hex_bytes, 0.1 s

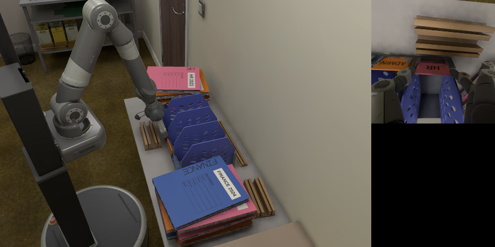R -109 1091 1174, 24 97 11, -32 -3 95, 83, tips 0 -55 176, 30 116 164, 0 52 178, -30 120 162. Base. Camera 1181, 1 67 74, 100 -1 0

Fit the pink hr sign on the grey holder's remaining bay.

7FE8008068008008008CB800800800800800800800800800800800800800800800
